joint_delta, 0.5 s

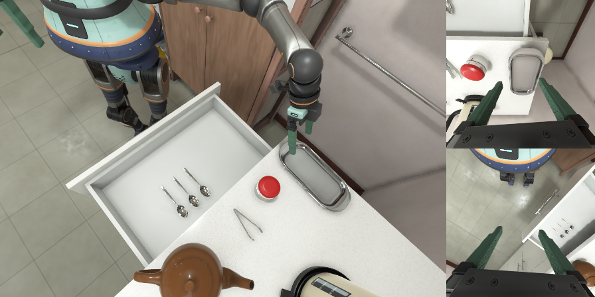R joints 128 0 -89 78 -53 98 -99, 342 62 451, 0 0 -100, 0 100 0, 80. L joints 98 101 -89 77 -108 76 -142, 314 747 276, 24 38 -90, -88 47 -4, 80. Torso joints 440. Camera 628 536 804, -40 0 -92, -23 97 10

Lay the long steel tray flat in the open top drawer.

L544483443480464488504500
